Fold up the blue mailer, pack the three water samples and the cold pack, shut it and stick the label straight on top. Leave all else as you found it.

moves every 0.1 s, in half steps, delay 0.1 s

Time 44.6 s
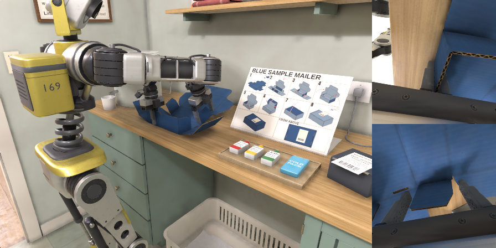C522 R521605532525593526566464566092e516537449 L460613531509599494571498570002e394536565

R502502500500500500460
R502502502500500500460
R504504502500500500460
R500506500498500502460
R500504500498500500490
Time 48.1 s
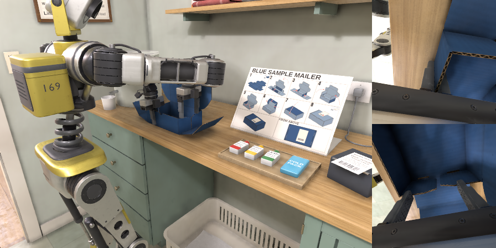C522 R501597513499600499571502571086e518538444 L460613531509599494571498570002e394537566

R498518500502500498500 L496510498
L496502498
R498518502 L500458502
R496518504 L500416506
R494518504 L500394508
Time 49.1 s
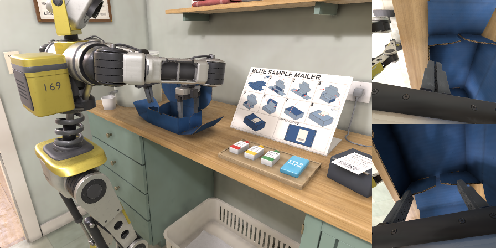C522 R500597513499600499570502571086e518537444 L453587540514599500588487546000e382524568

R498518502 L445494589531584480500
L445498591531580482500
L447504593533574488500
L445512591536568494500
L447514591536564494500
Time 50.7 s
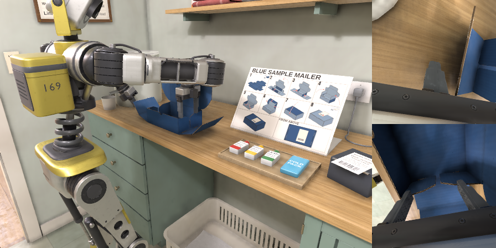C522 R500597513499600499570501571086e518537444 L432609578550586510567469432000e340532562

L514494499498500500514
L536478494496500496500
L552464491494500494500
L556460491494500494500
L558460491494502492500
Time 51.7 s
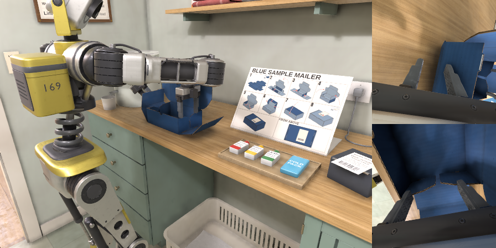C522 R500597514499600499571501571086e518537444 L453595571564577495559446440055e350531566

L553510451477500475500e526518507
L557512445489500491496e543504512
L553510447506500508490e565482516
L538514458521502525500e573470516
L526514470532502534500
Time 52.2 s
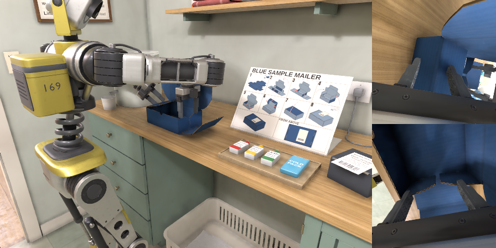C522 R500597514499600499571501571086e518537444 L466596559571569488553435445052e358533568

L515520487540500542500
L508524498544498542497
L504532500540498540500
R500518500502502500496 L502536500534500534492
R498518500500502500500 L498534504530500530500
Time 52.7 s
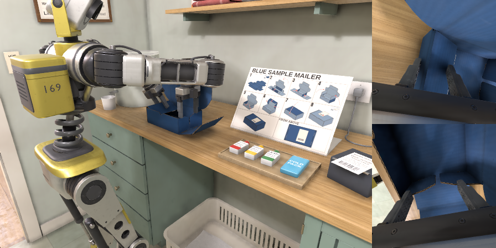C522 R500597514499600499571501571086e518538444 L469601556543589517569480430043e379527569

R498518500498502502500 L498528504523500525484
L494520508513500515500
L492520508504502506490
L489524513
L489528511
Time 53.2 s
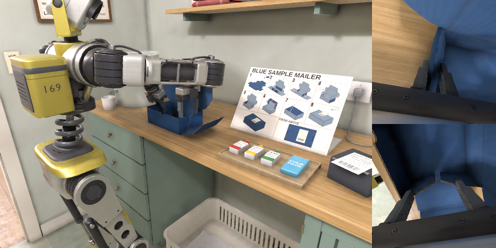C522 R500597513498600498571502570082e518538445 L468605557531590530569500428020e390526567

L487530513
R500516500 L487524515500498502490
L489516515
hold
hold
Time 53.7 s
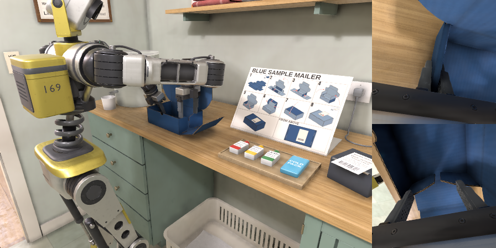C522 R500597513498600498571502570082e518538445 L467608558532590529569499428010e389528567

L493512510500498504497
hold
hold
L494512508500498502500
hold
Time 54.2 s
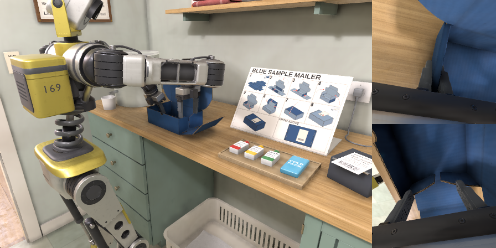C522 R500597513498600498571502570082e518538445 L466609558531590529569500428009e389528567

L496520508
L500530506
L502538506
L502544506498500502500
L500542504
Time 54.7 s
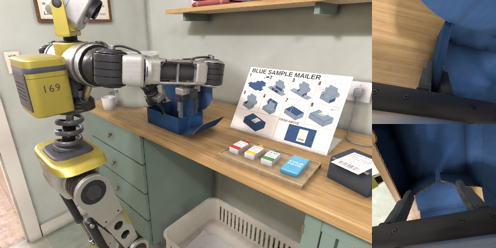C522 R500597513498600498571502570082e518538445 L467610558531590530569500428009e390529567

L500540502
L498540502498500502500
L496540504500500504500
L496542504500500506500
L496544506502500508500
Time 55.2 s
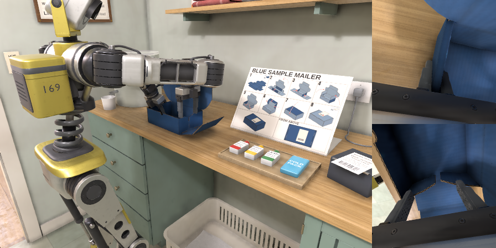C522 R500597514498600499571502570082e518538445 L467612559531590531569501428009e390530567

hold
L496542506502498506540
L496542506502498506540
L496542506502498506539
hold
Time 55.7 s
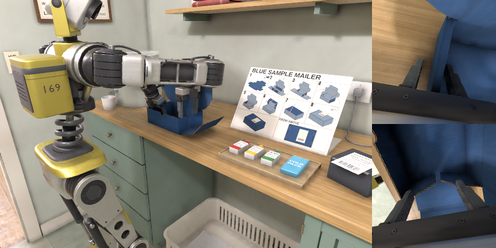C522 R500597513498600499571502570083e518538445 L467613558529591530569502427049e391530567

L498534508
L498522508504498500500
L500508506504498498500
L502492506504498496500
L504480504502498494500
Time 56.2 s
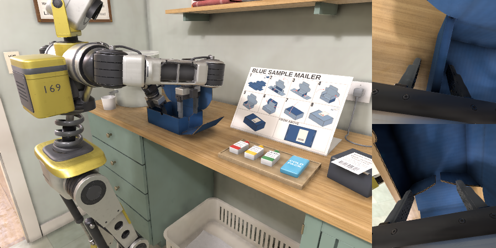C522 R500597513498600498571503570082e518538445 L466612558528592529569501427050e391530567

L504482504
hold
L500498504
hold
hold
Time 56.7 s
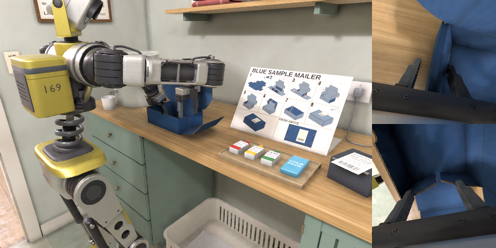C522 R500597513498600498571503570082e518538445 L467609558530591529569500428050e390529567

hold
L500504504
hold
L500504504
hold
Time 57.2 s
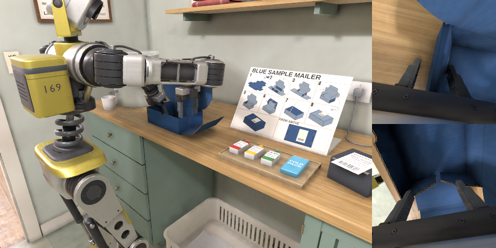C522 R500597513498600498571503570082e518538445 L467609559531591529569500428050e390529567

hold
L504494498500500500494
L508488496500500500477
L508490496
L502496500500500500492
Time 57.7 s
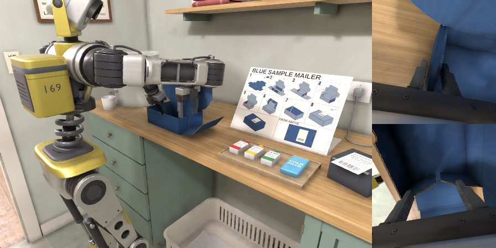C522 R500597514498600498571503570082e518538445 L468608558531591529569500428027e390528567

L500504502
L498508504
L494514506
L494516506
L496512506
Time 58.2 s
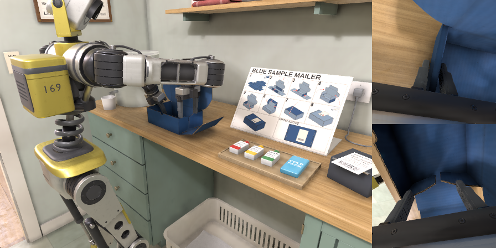C522 R500597514498600498571503570082e518538445 L467609558531590529569500428020e390529567

hold
hold
L500502502500500500489
hold
hold
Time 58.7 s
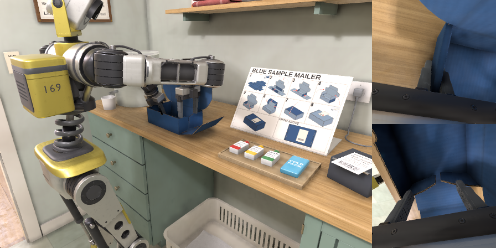C522 R500597514498600498571503570082e518538445 L467610559531590529569500428009e389529567

L500502502
hold
L500510502500500502500
L498520504
L498528504502500504500e510506497
L498532504e518506495
L496532504502500504500e510510497
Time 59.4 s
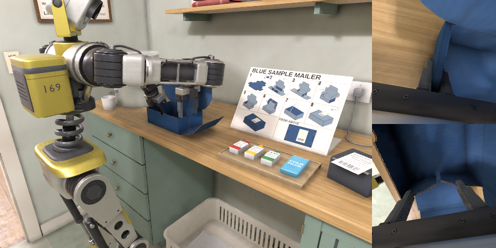C522 R500597514498600498571503570082e518538445 L467611559530590530569501428009e390530567

L496536504502500504497
L496538504
L496540504
L496542504
hold
L496544504
hold
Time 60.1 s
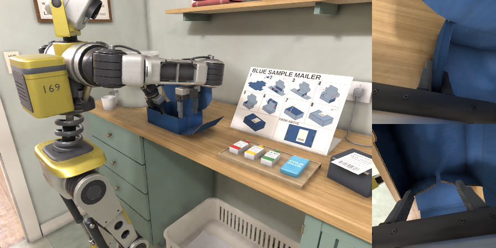C522 R500597513498600499571502570082e518538445 L467612559530590530569501428009e391530567

hold
L496546504
L498548504500500502500
L498550502
L498552502500500502500
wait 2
L498536502498500502500
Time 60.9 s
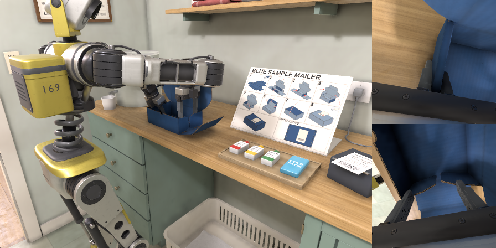C522 R499597513498600499571502570082e518538445 L467612559531590530569500428009e391530567

L498522502498500500506
L498510502
L500500502
L500492502
L502490502
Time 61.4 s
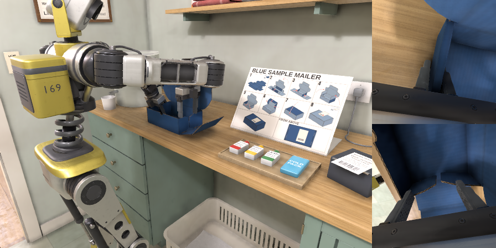C522 R499597513498600498571503570082e518538445 L467612559530591529569500428015e390530567

L502500502
L502514502
L500518502
L500512502500500500497
L500512502
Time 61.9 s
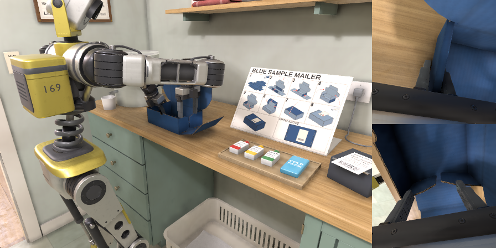C522 R499597513498600498571503570082e518538445 L467612559531591529569500428015e390530567

L500512502500500500495
L500512502
L500514502500500500497
L500516502
L500518502
L500522502
L500526502
L500528502
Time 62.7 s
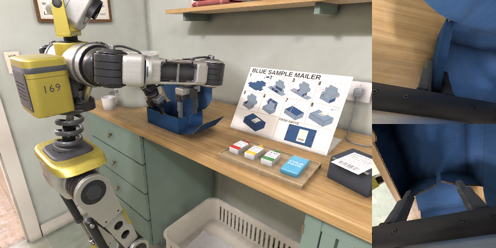C522 R499597513498600498571503570082e518538445 L467612559531591529569500428009e390530567

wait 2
L500532502500500500504
L500536502
L500540502
L498538504
hold
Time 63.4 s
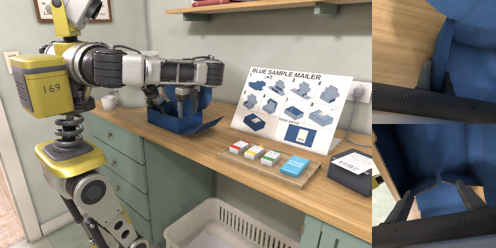C522 R499597513498600498571503570082e518538445 L467613559531591528569499428013e390530567

hold
L500526506
L498518506506498500500
L498516508508498502500
L498518508510500503500
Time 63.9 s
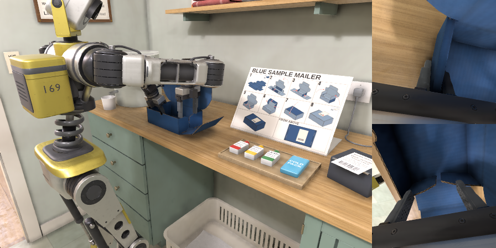C522 R499597513498600498571503570082e518538445 L467613558530591528569499428013e390530567

L497520510510500503500
L495520510510498505500
L495526510
L497532510
L496536508
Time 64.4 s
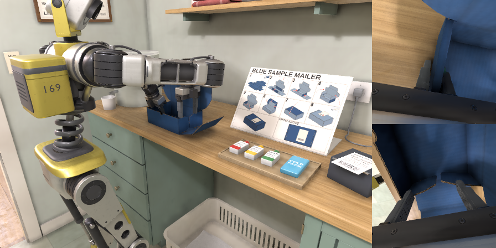C522 R499597513498600498571503570082e518538445 L466612559527591531568504427014e392530567

L496540508506498502500
hold
L494540508
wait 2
L496526508506496502503
L496514508504496500500
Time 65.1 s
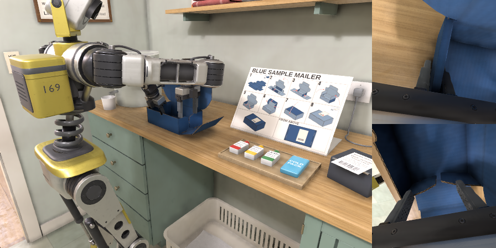C522 R499597513498600498571503570082e518538445 L466613559528591530568504427014e392530567

L498502508
R502516502500500500504 L496494508
R504516502 L498490508
L500492506
L500502506
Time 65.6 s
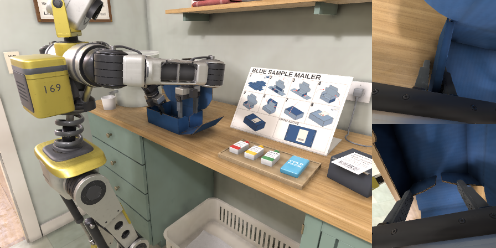C522 R499597514498600498571503570086e518538445 L466611559527591531569504428017e391529567

R504518502 L500514504502500500500
L500522504
L500524504
L498530504
L498532504
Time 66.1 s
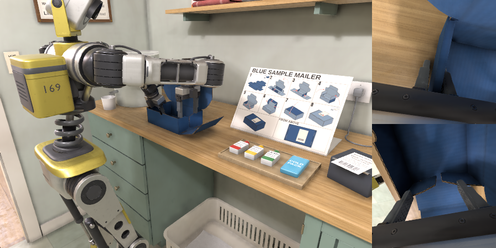C522 R499597514498600499571503570086e518538445 L466612560528591532569504428017e391530567

L498536504
L498538504
L498538506
hold
hold
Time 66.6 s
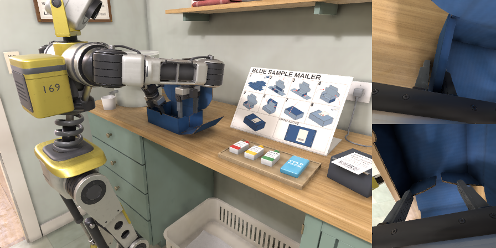C522 R499597514498600499571502570086e518538445 L466613559527591531569504428017e392530567

L502524504504500498519
L504512504502500496500
L506500502500500492500
L506490502500498492500e490492503
L506490500e500490500
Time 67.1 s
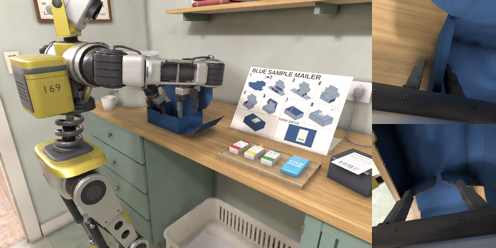C522 R499597514498600499571503570085e518538445 L466612559528591529569502428036e390530567

hold
hold
L502500502
hold
hold
L502506502500500500464
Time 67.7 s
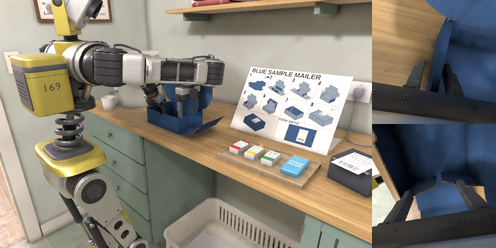C522 R499597514498600499571503570085e518538445 L466611559530591530570500428036e390529567

R504510498 L502510504
R501478486500488498500
R498442468504472496500
R495438454512440491500
R493466444515412489500 L498508500
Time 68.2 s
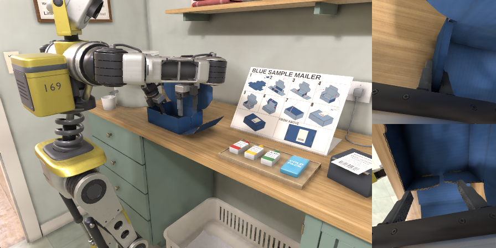C522 R499591511499600499564501577086e520535442 L467611559531591529569500428009e390529567

R495488444513398487500 L500516500
R497492450513394485460 L498524500
R504496458509394483460e510490433
R510500465505394482460e507490442 L498526500
R516502473503394478460e503486452
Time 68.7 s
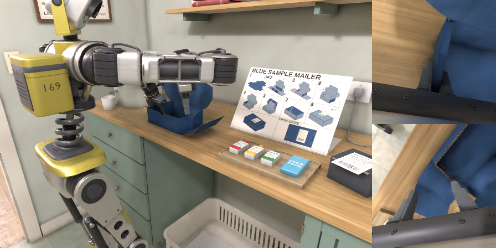C522 R498585496506599515479487597050e524532423 L467611559530591530569500428009e390529567

R521502475501394476460
R525500479499396476484
R525502483499396474500
R527502486498394472500
R529502488496394470500
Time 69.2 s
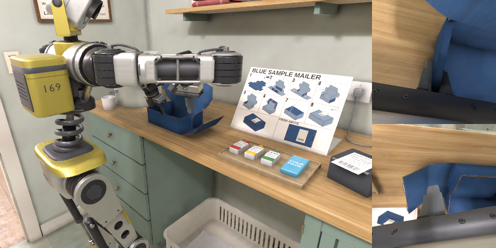C522 R503585490509597523407500537000e524529410 L467611559530591530569500428009e390529567

R534502492494396470500e496490470
R536502496494398468500e496488472
R540500500494398466500e497492474
R540502502494398464500e497498476
R544502503494398462500e497498478
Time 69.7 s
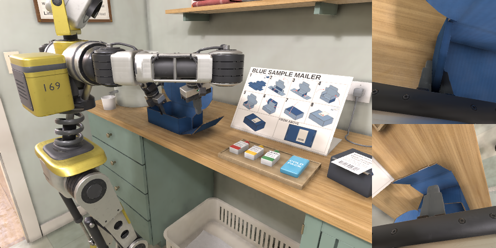C522 R512585487512595529420526446000e523528402 L467611559530591530569500428009e390529567

R546504503494398460500e495498478
R550504505494400460500e497498478
R554504505494400458500e497498480
R560508505494400456500e497500480
R560516505494404456500e497504484
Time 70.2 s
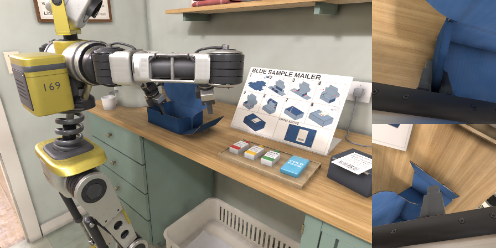C522 R524586487515592537506536407000e522527396 L467611559530591530569500428009e390529567

R547544509498422464500e498512492
R529574516505444478500e500522504
R507596520508470494500
R491596519510490503500
R489564513506498506500
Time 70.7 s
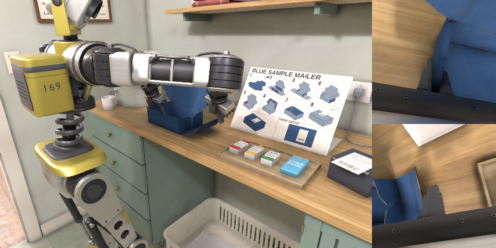C522 R534599490513587547566527430000e522531395 L467611559530591530569500428009e390529567

R494524506
hold
hold
R483482519504500504514
R464460538508502508500
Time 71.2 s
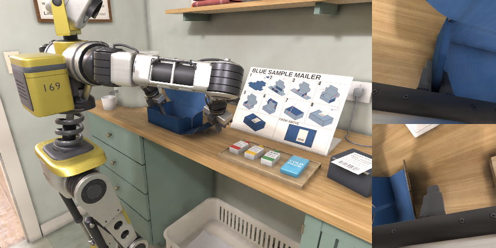C522 R532607491511586550566531432000e522535397 L467611559530591530569500428009e390529567

R455448551511502509500
R457452549511500513528
R459464546521500523500
R458482544530500530521
R459498546534500532500
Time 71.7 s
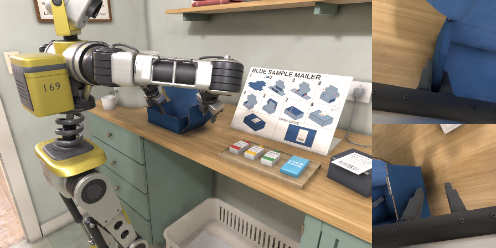C522 R521596502502580560561546436042e523534400 L467611559530590530569500428009e390529567

R455508551530500528496e501520514
R449510557517500517500
R445512559500498502494
R453514551481498483500
R466518536466500468500
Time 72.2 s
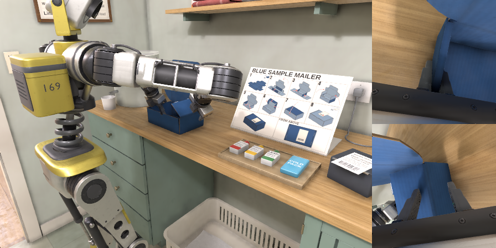C522 R509596516488566574551568447052e523539407 L467611559530590530569500428009e390529567

R481518523458500460500
R495522512455500456500
R500530504458500458496
R504536502462502464490
R504536500466500470500
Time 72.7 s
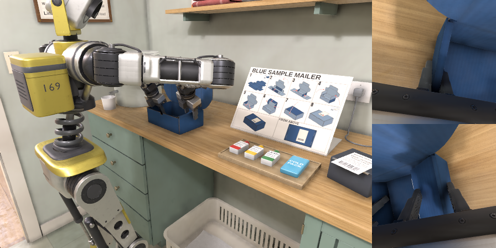C522 R504600521514587547567527431049e523536430 L467611559530590530569500428009e390529567

R504530500472500474490
R510522493483500485490
R508520494494500496490
R512522491498500500490
R510526493498500500490
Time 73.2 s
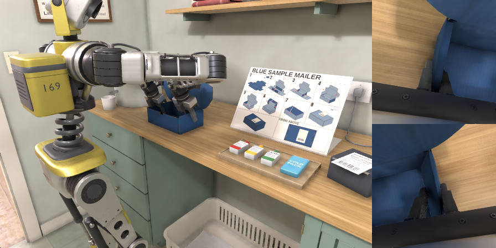C522 R505605519531590530569500427025e519535442 L467611559530590530570500428009e390529567

R512526491496500498500
R510526493494500498500
R512524491492500496500
R515520489492500496500
R513514489494502496500
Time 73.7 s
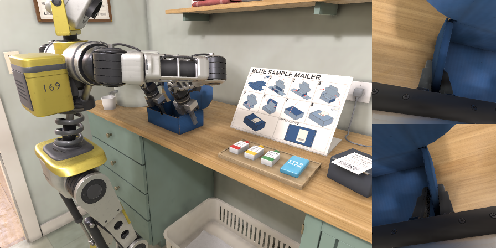C522 R506608518532590528569498428016e519536442 L467611559531590530570500428009e390529567

hold
hold
hold
hold
hold
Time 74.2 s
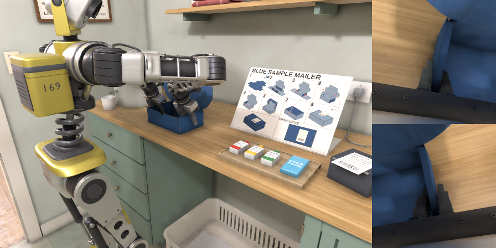C522 R507609518533590527569496428016e519536442 L467611559531590530570500428009e390529567

hold
hold
hold
hold
R510510495
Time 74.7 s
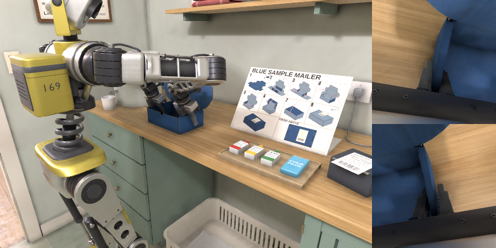C522 R507609518533590527569496428016e519536442 L467611559531590530570500428009e390529567

hold
hold
hold
R502502502500500500500 L502502502
hold
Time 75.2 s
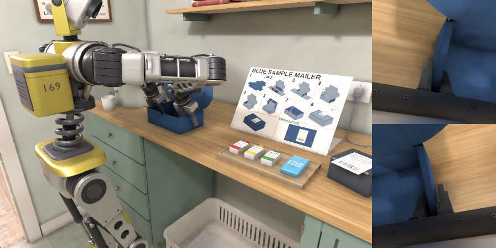C522 R507610518533590527569496428016e519536442 L467611559531590530570500428009e390529567

hold
hold
hold
R508504494498500498500 L496514500
R510508491496502498500 L494524498
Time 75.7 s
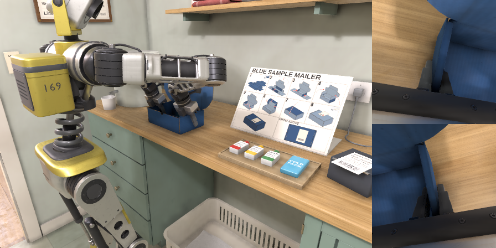C522 R507610518533590527569497428016e519537442 L467611559531590529569500428009e390529567

R510512491496502498500 L492526498
R508514494
hold
R506510496
hold
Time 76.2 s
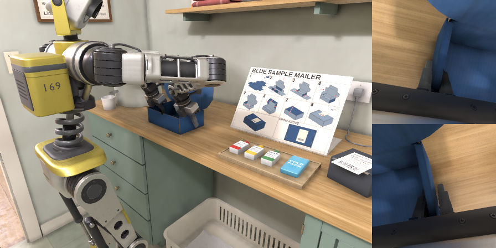C522 R507611517534590526569496428016e519537442 L467611559531590529569500428009e390529567

hold
hold
R506512496
R506518496
R506522496
